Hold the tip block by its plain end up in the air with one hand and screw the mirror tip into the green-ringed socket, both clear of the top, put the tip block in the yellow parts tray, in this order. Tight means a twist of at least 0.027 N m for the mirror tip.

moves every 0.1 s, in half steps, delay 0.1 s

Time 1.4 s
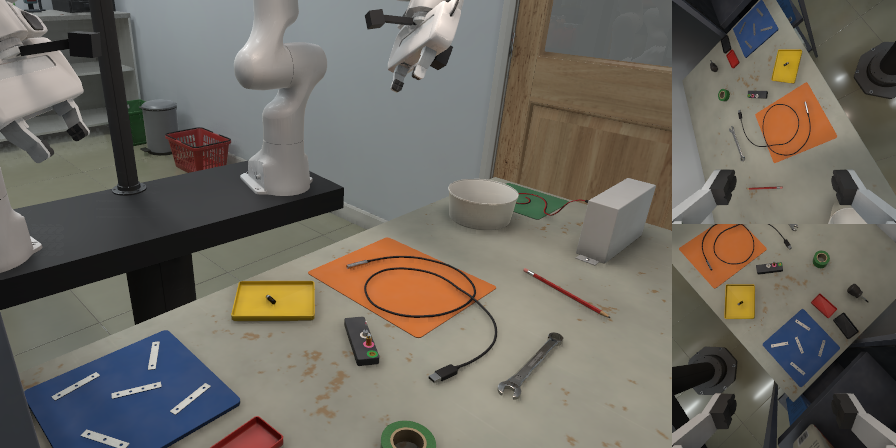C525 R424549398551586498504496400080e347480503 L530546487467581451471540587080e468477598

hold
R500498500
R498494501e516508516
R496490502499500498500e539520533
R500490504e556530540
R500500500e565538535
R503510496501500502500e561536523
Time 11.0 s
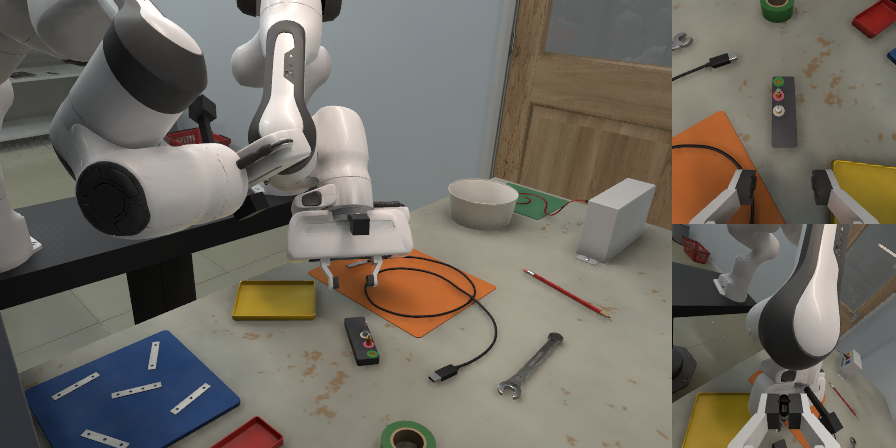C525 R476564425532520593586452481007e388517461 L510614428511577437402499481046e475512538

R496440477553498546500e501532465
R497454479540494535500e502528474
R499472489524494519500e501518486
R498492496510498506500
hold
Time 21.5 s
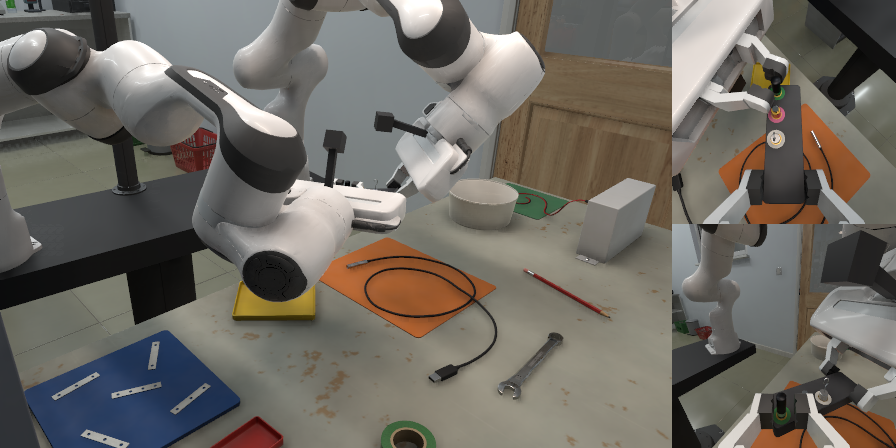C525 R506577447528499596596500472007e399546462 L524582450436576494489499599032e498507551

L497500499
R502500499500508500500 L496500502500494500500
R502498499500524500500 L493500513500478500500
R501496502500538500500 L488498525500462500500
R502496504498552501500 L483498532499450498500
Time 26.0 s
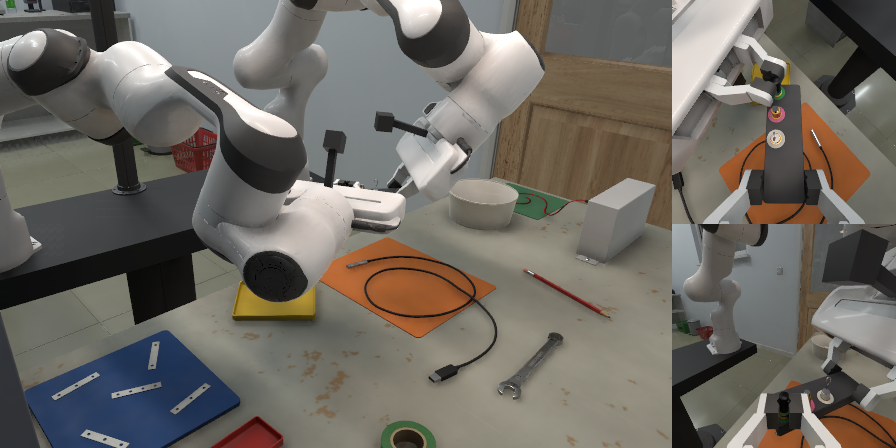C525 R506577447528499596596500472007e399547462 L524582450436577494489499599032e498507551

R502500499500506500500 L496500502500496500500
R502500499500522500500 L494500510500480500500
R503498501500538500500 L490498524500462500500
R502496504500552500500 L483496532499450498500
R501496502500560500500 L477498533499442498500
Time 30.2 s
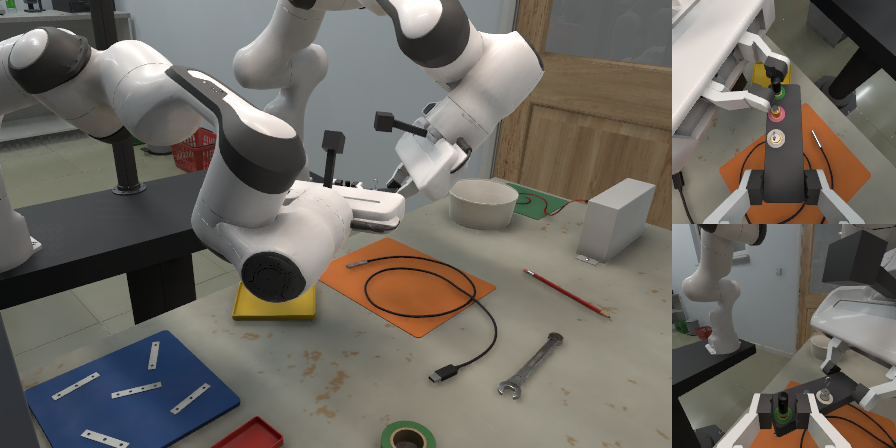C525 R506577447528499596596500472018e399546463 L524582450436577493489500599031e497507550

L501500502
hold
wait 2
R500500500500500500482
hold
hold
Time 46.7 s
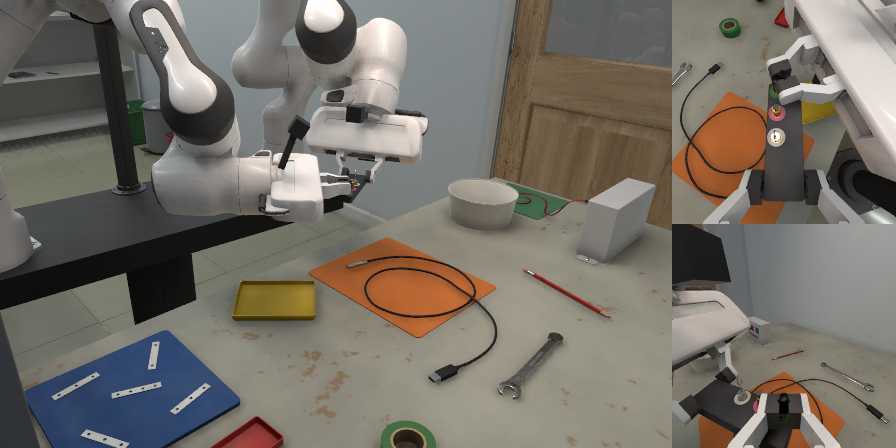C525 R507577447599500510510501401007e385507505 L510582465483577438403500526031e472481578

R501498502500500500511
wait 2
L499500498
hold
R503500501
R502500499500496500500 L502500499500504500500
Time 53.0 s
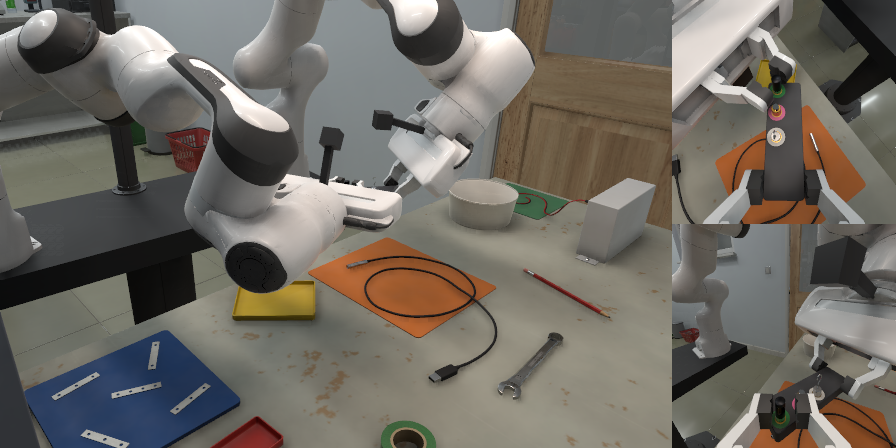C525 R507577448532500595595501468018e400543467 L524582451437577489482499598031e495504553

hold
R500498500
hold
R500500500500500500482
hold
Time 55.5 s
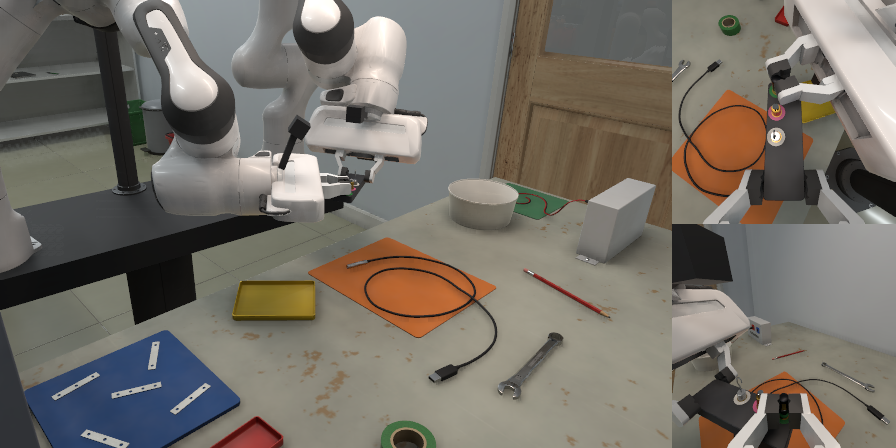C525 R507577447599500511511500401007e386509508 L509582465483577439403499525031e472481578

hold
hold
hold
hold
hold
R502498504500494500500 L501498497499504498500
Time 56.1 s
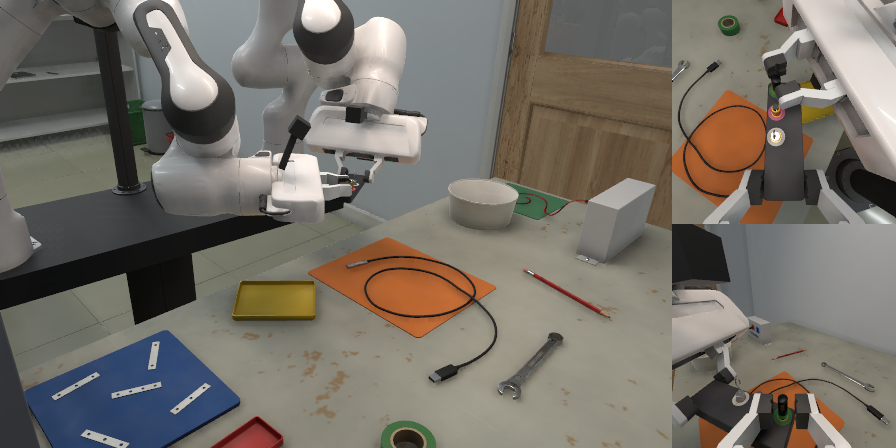C525 R507577446599500511511500401018e386509508 L509582465483577439403499526031e472481578

R502498504500478500500 L511500496499520498500
R504500503500460500500 L525500491498540501500
R503500501500444500500 L537502484499556503500
R497500499500432500500 L540500478499566503500
R495500496500426500500 L540500473500570500500
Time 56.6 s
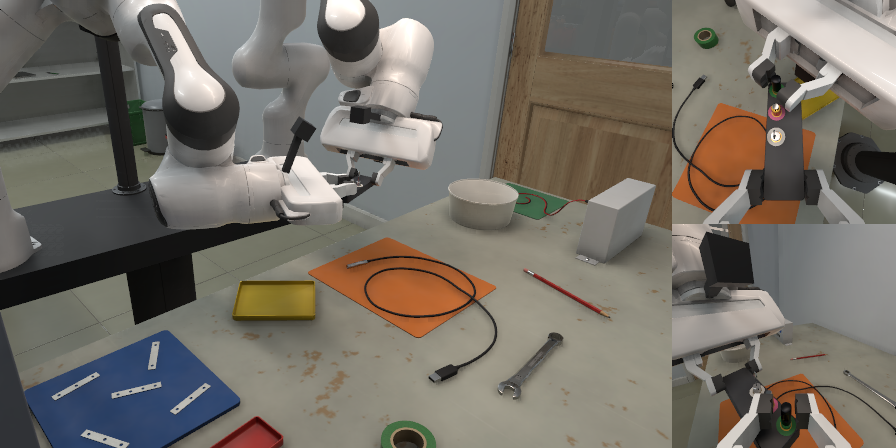C525 R507577448590500545545500410018e393516498 L515582462463577448418499558031e480485572

R496502497500426500500 L539502472498570501500
R494502497502430499500 L531500469499566503500
R495502496502434499500 L525502466501562502500
R495502496500444500500 L517502468501554502500
R496502497500454500500 L512502473499544503500
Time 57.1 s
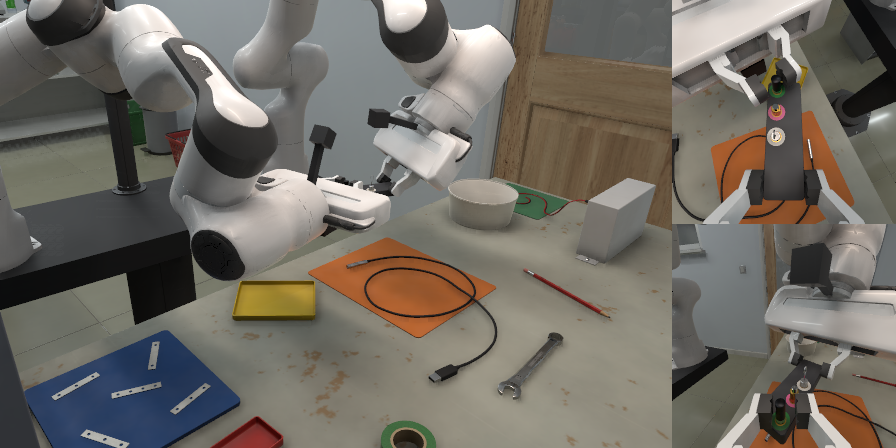C525 R507577447543500590590501457018e401539471 L523582453439577482470499596031e494501555

R496500500502470499500 L507500484498528501500
L502500492
R498498501502498499500
L500500500
R501502497
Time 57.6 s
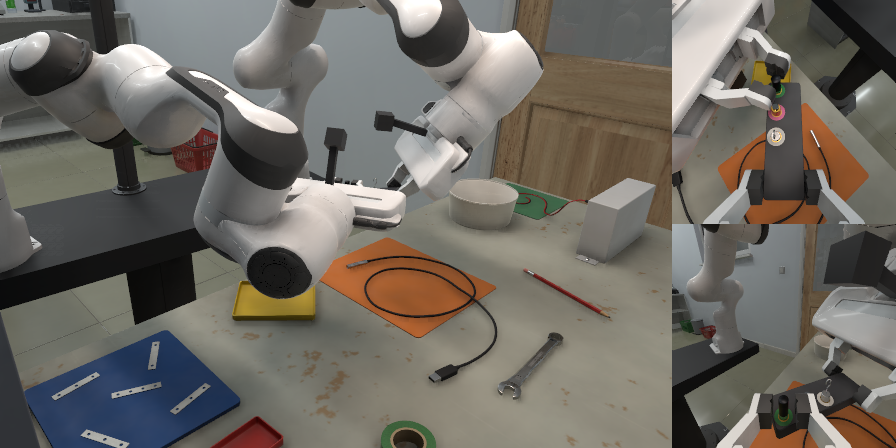C525 R506577448526500597597501474018e399548462 L524582450436577493487499599031e497506551

hold
R500500500500500500482
hold
hold
hold
hold
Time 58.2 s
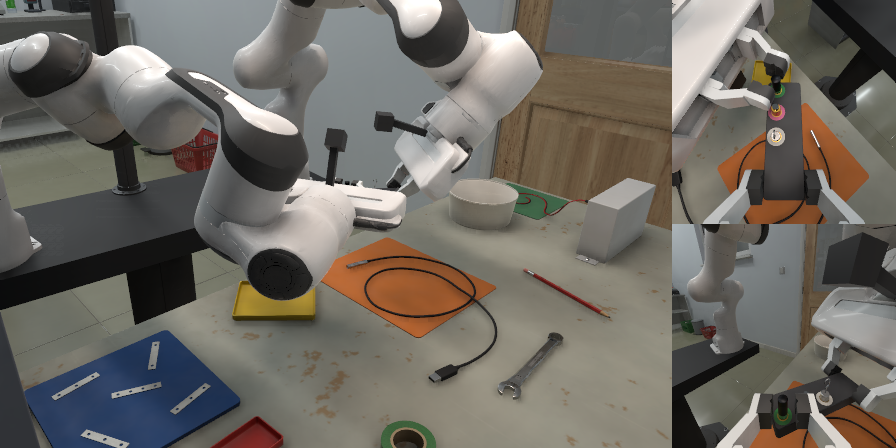C525 R506577447526500597597501474008e399548462 L524582450436577492487499599032e497506551

L499500498
R500500500500502500500
R502500499500514500500 L497500506500488500500
R503500501500530500500 L493498520500470500500
R502496504497544499500 L487496530500456500500
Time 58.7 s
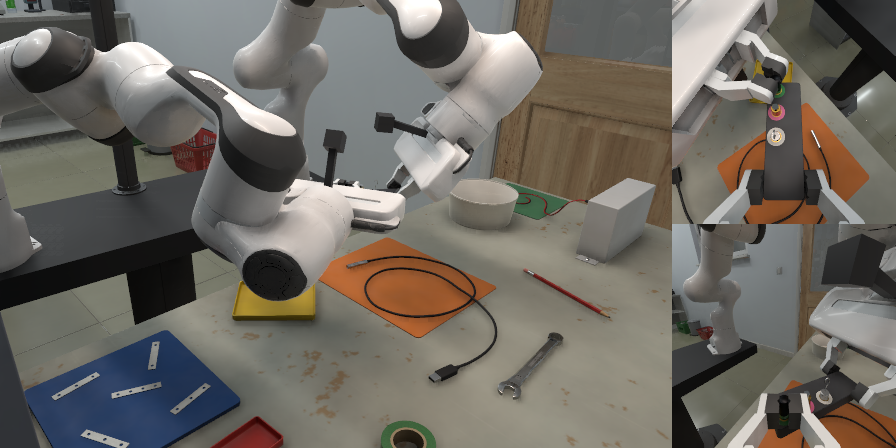C525 R506577447530499595595501470007e400545465 L524582451437577490483499598031e496505552

R504498503498556501500 L481496531500446500500
R502500504498564501500 L474498535500438500500
R503500505498568501500 L467498536502434499500
R505500504499572503500 L463498532502432499500
R504500503499574503500 L459498525502430499500
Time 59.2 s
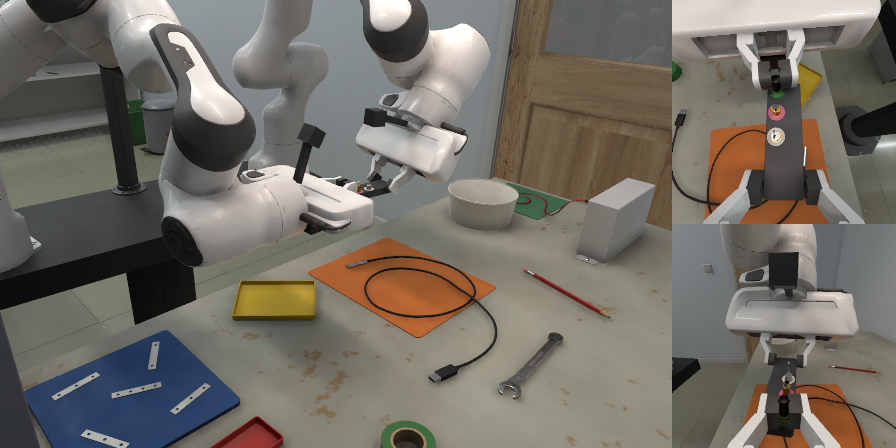C525 R507577446580499560560501420007e394516495 L518582460455577454428499569032e480485571

R502502504500570500500 L459500521502434499500
R502502504501558502500 L464500513502446499500
R502504504501540502500 L474502507500464500500
R501502502500518500500 L488500502500484500500
R503502501502504499500
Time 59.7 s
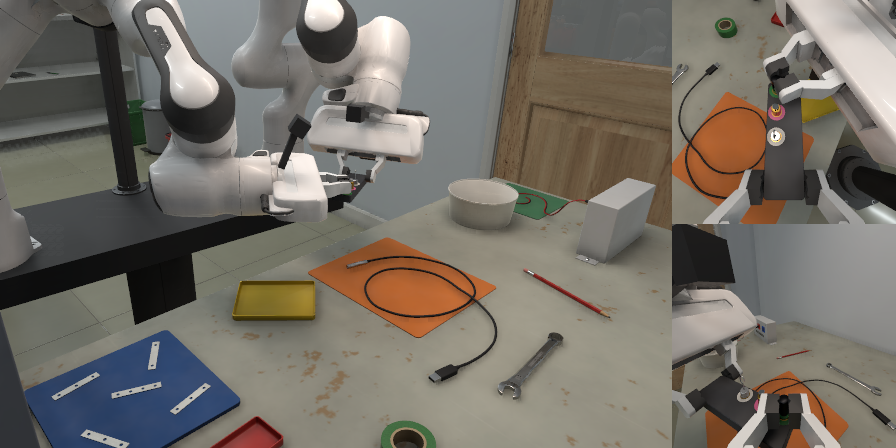C525 R506577447599501514514500401007e386508506 L509582465483577439404499527032e472481578

hold
L499500498498500501500
hold
hold
R502498504500500500511
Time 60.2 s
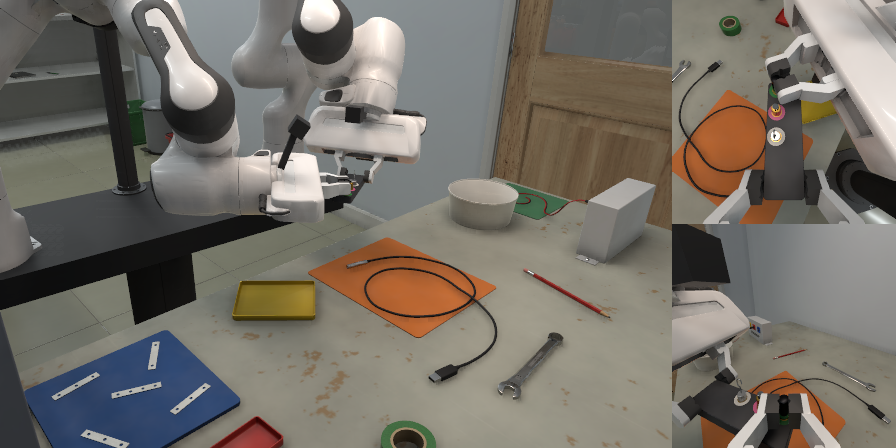C525 R507577446599500512512501401007e386508507 L509582465483577439403499525031e472481578

hold
hold
hold
R501500502500492500500 L504500500500508500500
R501500502500476500500 L514500497500524500500
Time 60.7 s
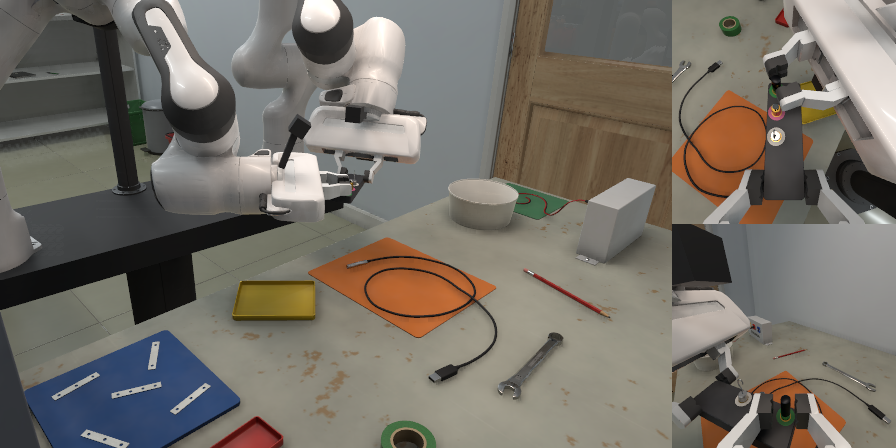C525 R507577447599501513513501401017e386508506 L509582465483577439403499526031e472481578

R502500499500458500500 L526500490500542500500
R501500497500440500500 L537500484498558501500
R498500496500430500500 L543500479499568503500
R495502496500426500500 L543502474499572503500
R495504498502426499500 L536500471498570501500
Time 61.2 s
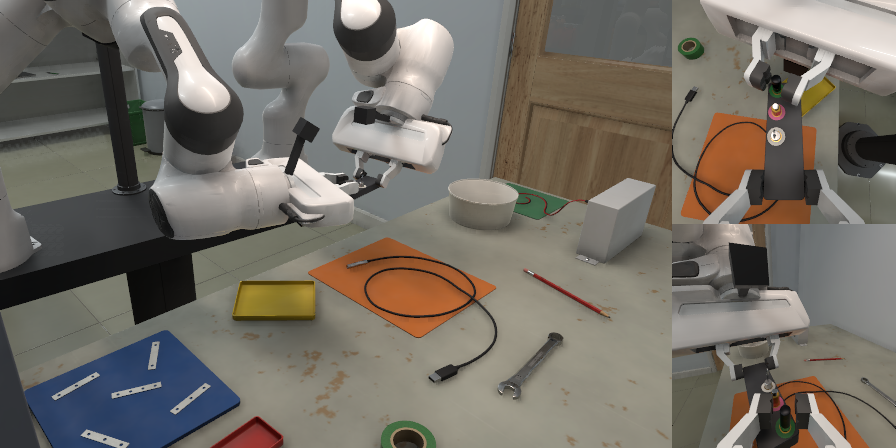C525 R507577447585500553553501415018e393516496 L516582461458577452424499565031e480485571

R496504497502430499500 L530500467498564501500
R495504496502436499500 L523502467501560502500
R494502494502446499500 L516504471501552502500
R495504496502458499500 L511502474499542503500
R496500500501474497500 L505500484498524501500
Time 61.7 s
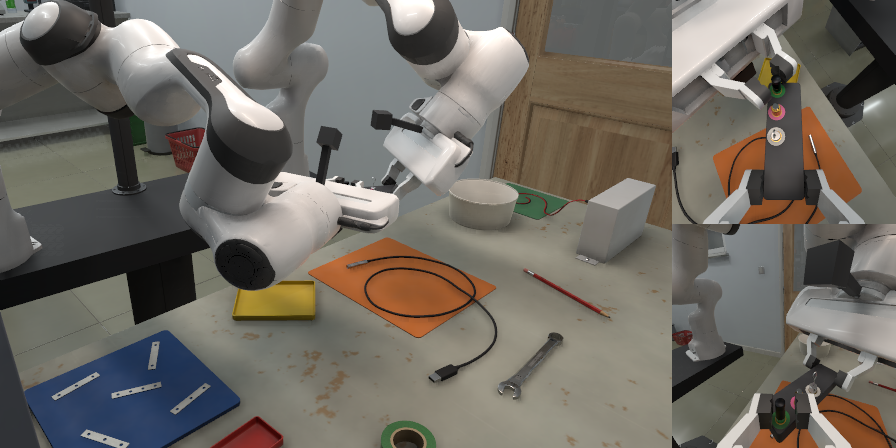C525 R507577447537500593593502463018e400540469 L524582452438577486476499597031e494501555

hold
hold
hold
hold
R500500500
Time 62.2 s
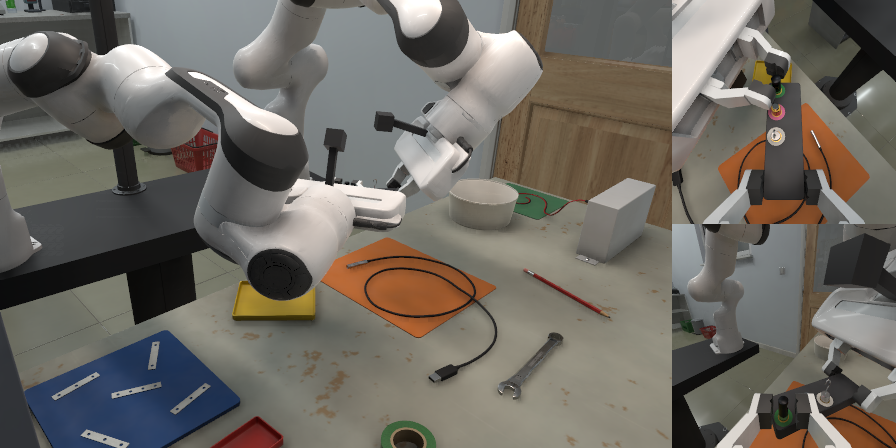C525 R506577447526499597597501474018e399548462 L524582450436577492487499599031e497506551

R500500500500500500482
hold
hold
hold
hold
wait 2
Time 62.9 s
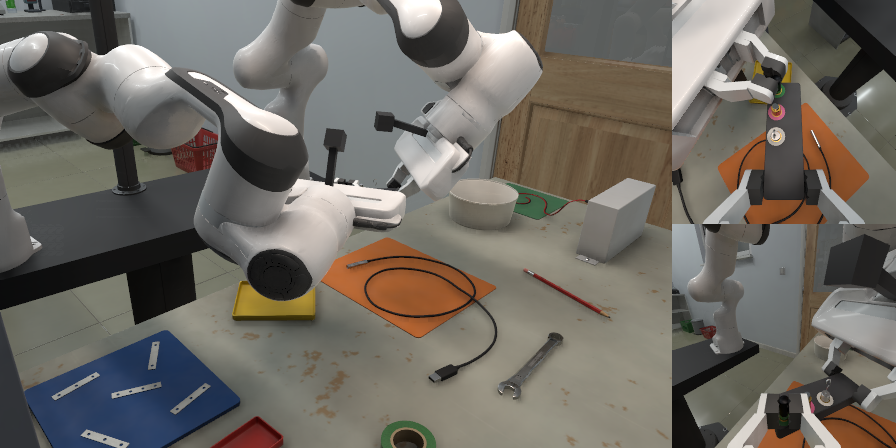C525 R506577447526499597597501474007e399548462 L524582450436577492486499599032e497506552

hold
R502500499500506500500 L499498503501494502500
R502500499500524500500 L495498512501478502500
R503498501498540501500 L488498525500462500500
R502498504498552501500 L482496533499450498500
R504500503498560501500 L477498533499442498500
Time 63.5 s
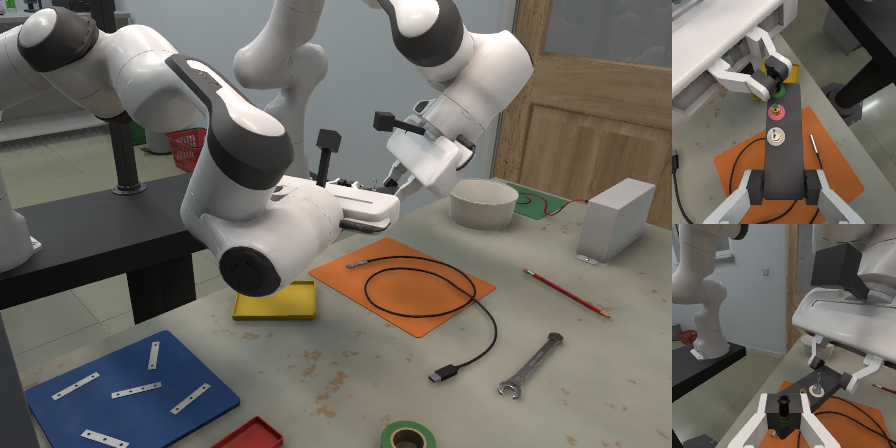C525 R506577447542499591591501458007e400537472 L523582453438576481469499595032e494499556

R503500505498566501500e474414601 L469498535502436499500
R504498503498570501500e463422598 L466496533502432499500
R504500503498572501500 L458498528502430499500
R504500503499572503500 L458500523500432500500
R502502504501564502500 L461502517500442500500
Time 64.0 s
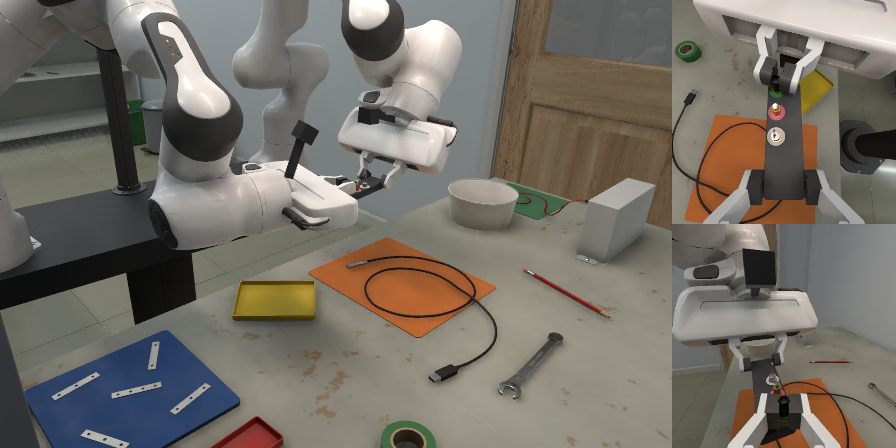C525 R507577446588499548548500412007e392515497 L516582462463577448418499557032e478484573

R502502504500550500500 L469502510502456499500
R502502499500528500500 L482502501502476499500
R503500501 L493500499500492500500
hold
R503500501500500500500
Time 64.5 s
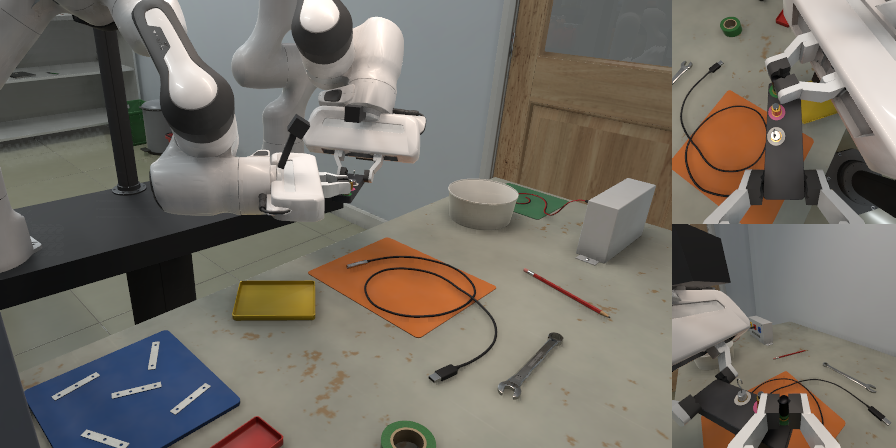C525 R506577447599500513513500401007e386508507 L509582465484577439403500525031e472481578

hold
R503500501500500500511
hold
hold
hold
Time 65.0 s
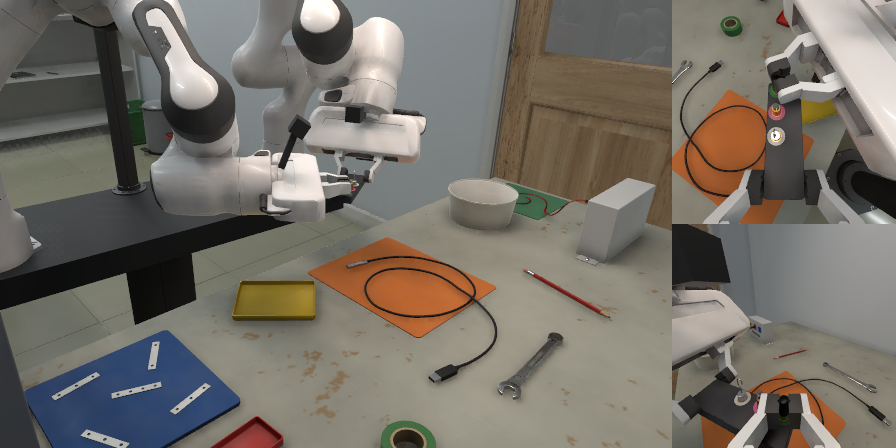C525 R507577447599501513513500401018e386508507 L509582465484577439403499525031e472481578

L500500500500502500500
R501500502500486500500 L508500498500516500500
R501498502500470500500 L519500494500532500500
R502500499500454500500 L529500486501544502500
R499500498500442500500 L535500485499554503500
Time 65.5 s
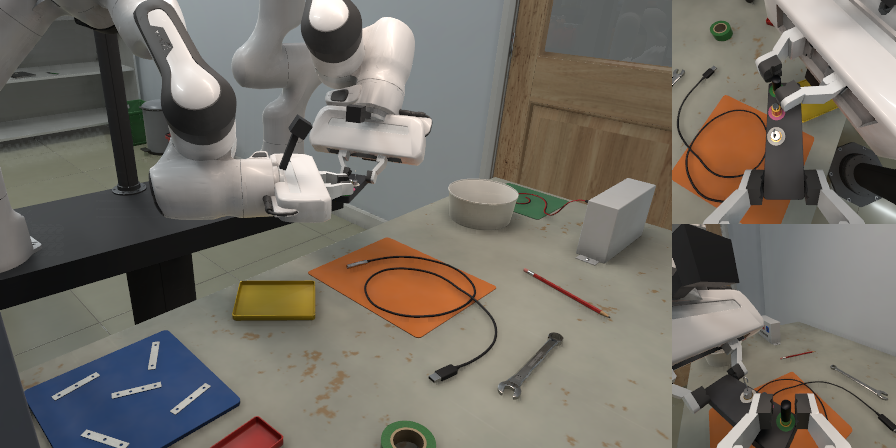C525 R507577447597500524524500403018e388510505 L511582464476577441407500537031e474482577

R497502495500438500500 L538500481498560501500
R495502496502438499500 L535502481498558501500
R495502498502446499500 L529500482499550503500
R495504496500458500500 L523502483501538502500
R496502497500476500500 L511500491500522500500
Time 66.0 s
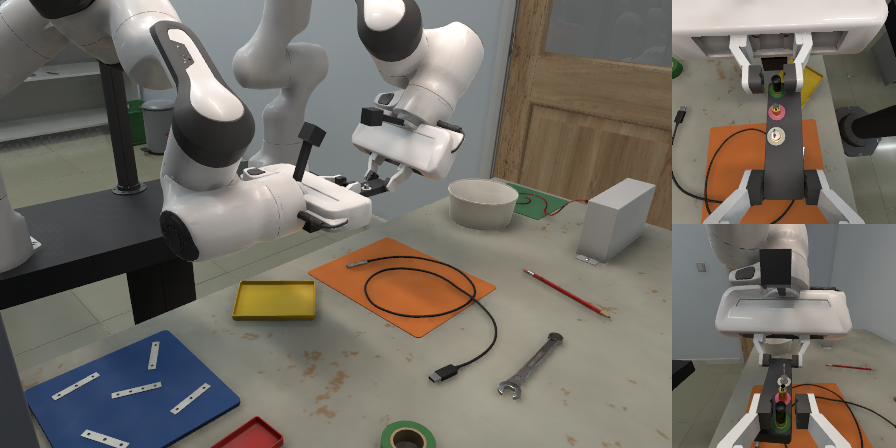C525 R507577447568500574574501432018e398525486 L520582459447577464443499582031e487491565

L503500496
hold
R500498500
hold
hold
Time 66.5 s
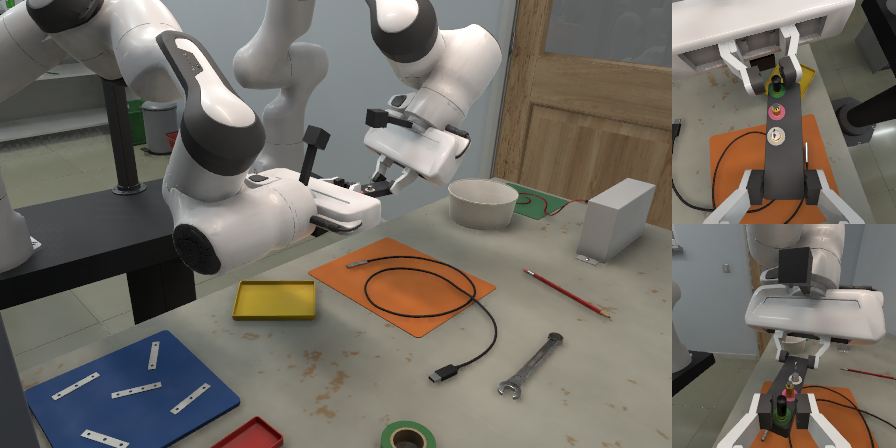C525 R506577447563500578578501437018e399527484 L521582458445577467448499585031e488491564

R483494482502500499532
R466486464506504499500
R467484461522520499500
R476486477539530497500
R475484484548532492500
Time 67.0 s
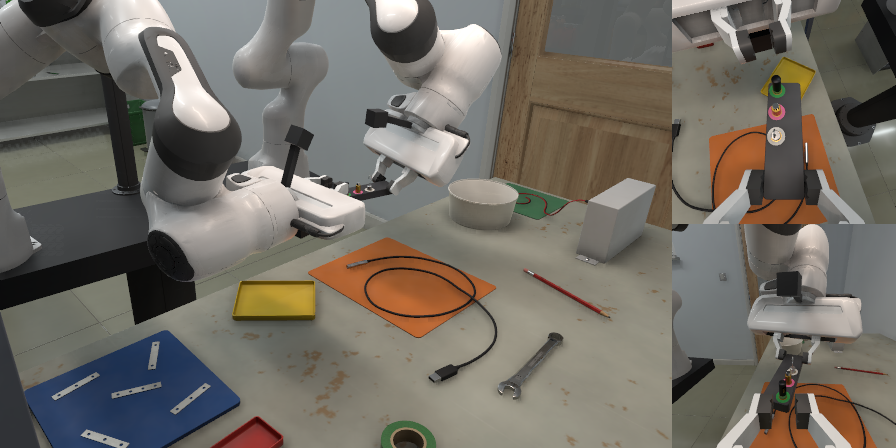C525 R501575441568493573573506432018e397523483 L521582458445577467448499585031e488491564

R465478478547532486500 L498502496
R444468481527524483500 L482506487500504500500
R428460490502516487500 L461514476502510499500
R436462499476510506500 L439526465501516497500
R452472508457508526500 L428534457501520497500e486522462
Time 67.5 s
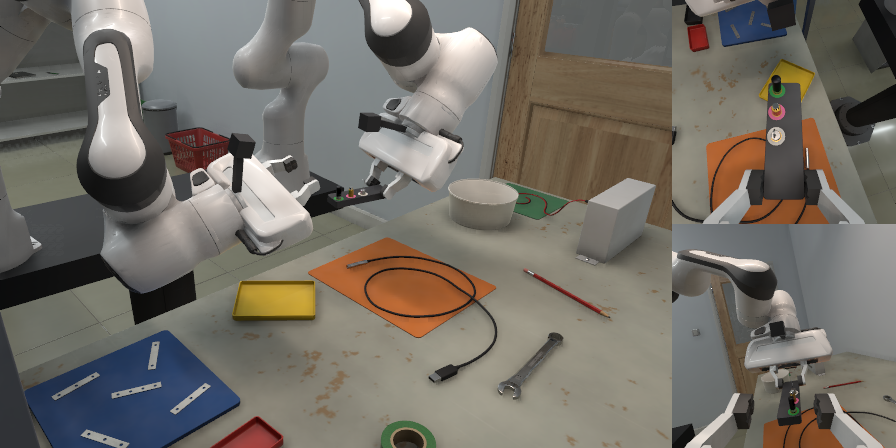C525 R486567436582468548555519418050e386505486 L515584454444577471452498588031e487494560

R466478512457510538500 L426542457501522497500
R471484509461512545500 L425544455502522499500
R475486512464514547500 L429552459500524500500
R475488509467516548500 L435560461498526501500
R475488509471516550500 L443570467496528505500
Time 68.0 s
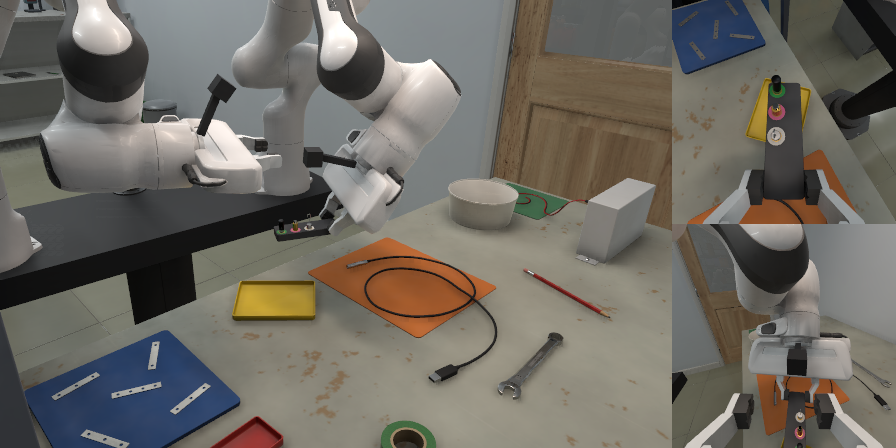C525 R476562439590518540540505408050e365488499 L495597442440579486474498597031e485504547

R478488510475518550500 L456576474496528505500
R483488507479516541500 L475570484495520503500
R489490506482512530500 L487554493496508502500
R495492503489508517500 L499528498498502501500
hold
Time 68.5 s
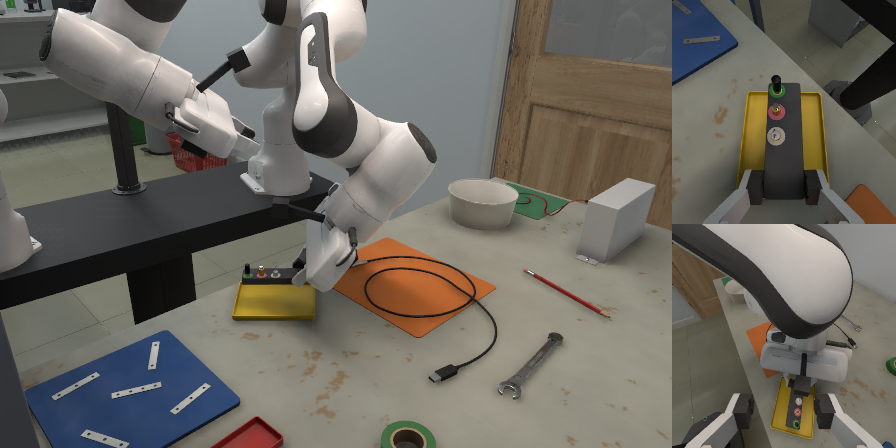C525 R471560441581555522526501403050e356485508 L486614437436577495492500600031e487516539

R501498497
L500500500
L500502500
L500508500
L503514501
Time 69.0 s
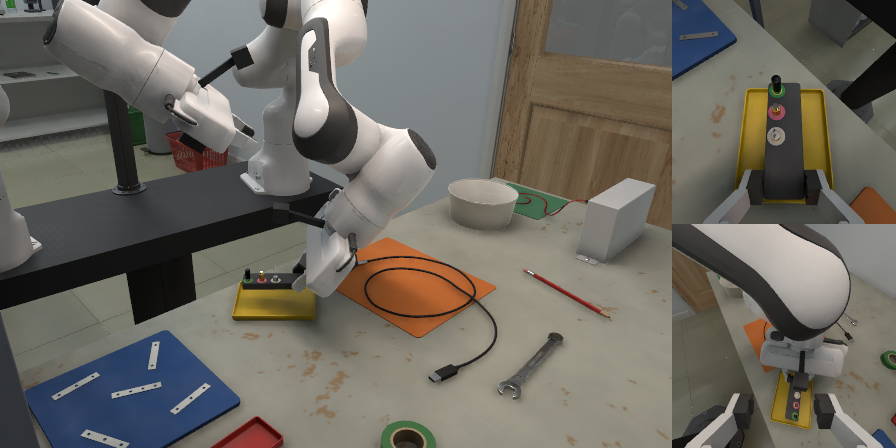C525 R471559441580557520525500403050e356485510 L486615437436577495493500600031e487516538

L503520501
L503522501
L500522500
L500518500
L500514500
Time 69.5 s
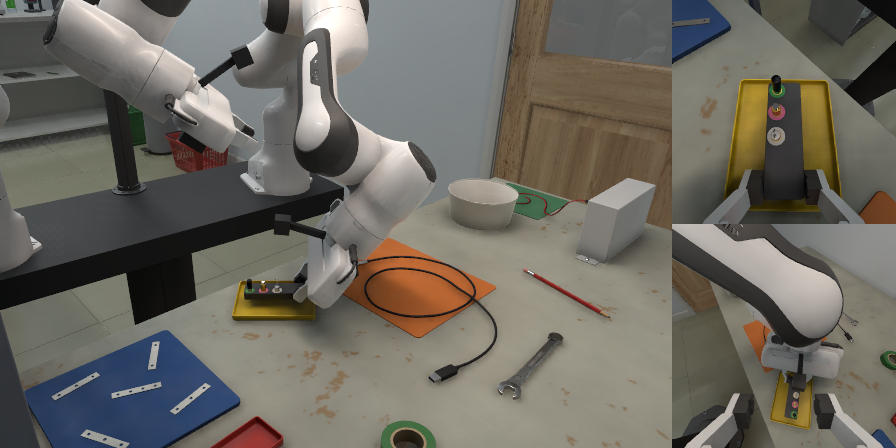C525 R471559441580557520525500403050e356485510 L486621437436577495493500600031e488520537

L500510500
L500506500
hold
hold
L500500500502500499511
hold
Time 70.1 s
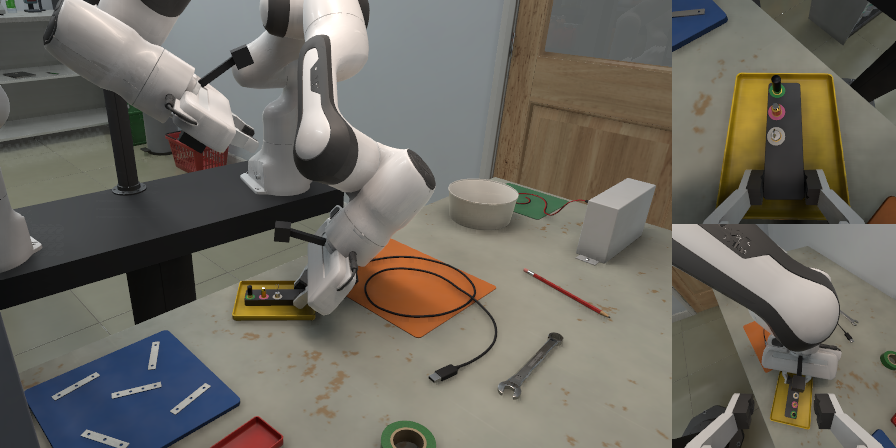C525 R471559441580557520525500403050e356485510 L487623437436577495493500600031e488520536

hold
hold
hold
hold
L503488501
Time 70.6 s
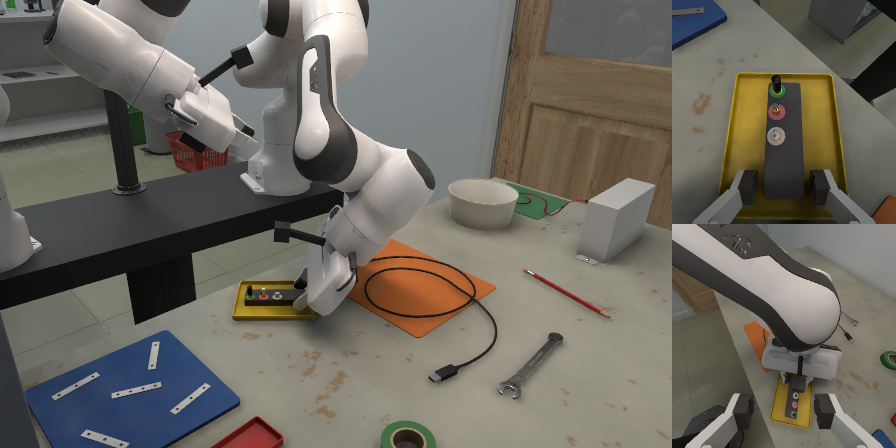C525 R471559441580557520525500403050e356485510 L487623437436577496493500600042e488521536

L507466501
L518442499498500501500
L526424502
L536414503
L540412503
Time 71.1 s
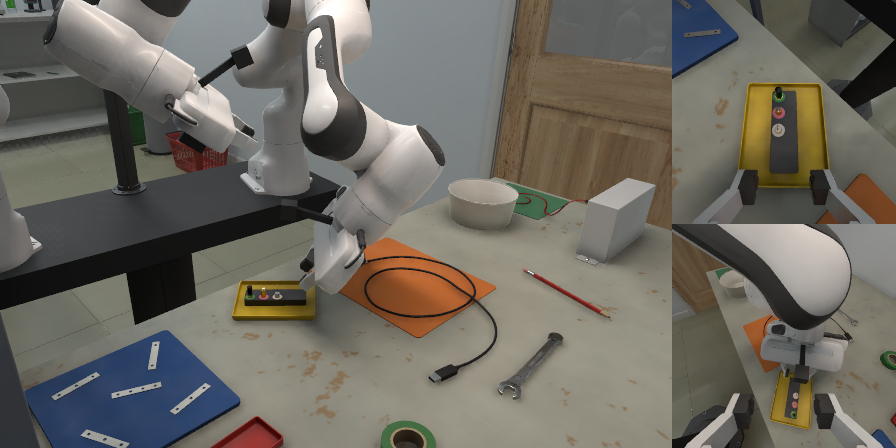C525 R471559441580557520525500403050e356485510 L491609437436577495493500600042e488513541

L538426502
L531442503
L521464500
L509484500
hold
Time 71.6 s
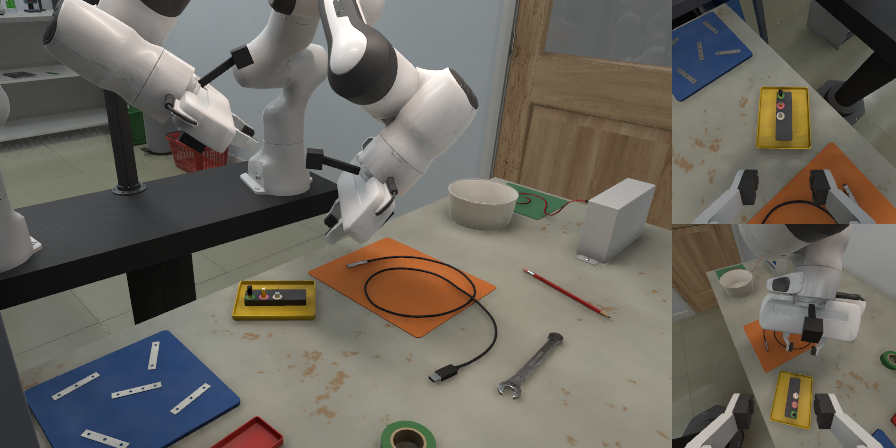C525 R471559442580557520525500403050e356485510 L499593438436577495492500600042e490510544

hold
hold
hold
hold
hold
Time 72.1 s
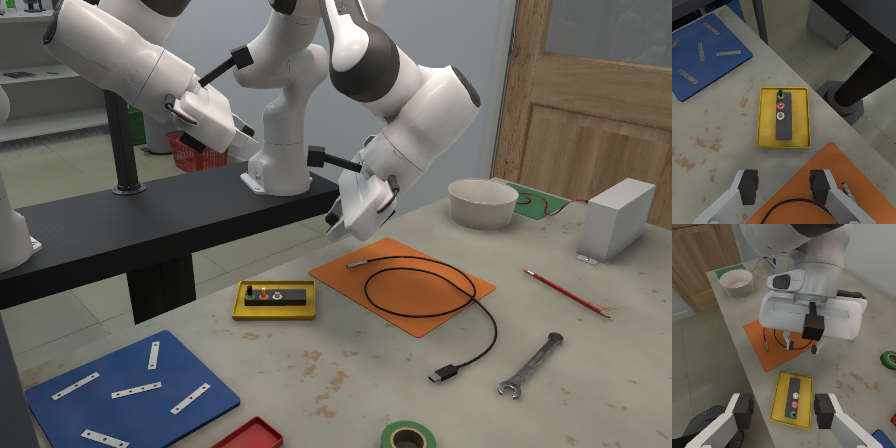C525 R471559442580557520525500403050e356485510 L499593438436576495493500600042e490510544

hold
hold
hold
hold
hold
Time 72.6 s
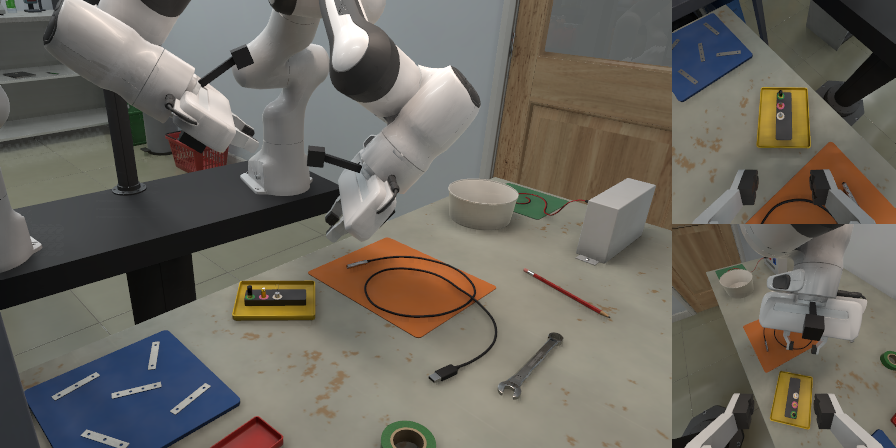C525 R471559442580557520525500403050e356485510 L499593438436576495493500600042e490510544

done
